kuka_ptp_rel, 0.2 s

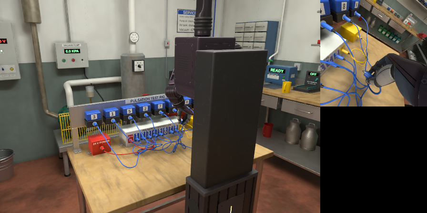R joints 95 10 -142 124 -106 75 39, 325 -116 976, 17 10 -98, -15 -98 -12, 8, tips 14 26 106, 19 48 106, 3 46 106, -10 41 102, -23 41 92. Torso joints 838. Base. Camera -650 574 1414, 83 -47 -28, -49 -87 0

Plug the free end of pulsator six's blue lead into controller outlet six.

PTP_REL {A1 -4.36, A2 -1.45, A3 -0.94, A4 -5.17, A5 -5.23, A6 -0.66, A7 -4.96}
GRIP(0.0)
SET_torso({t1 1.3})
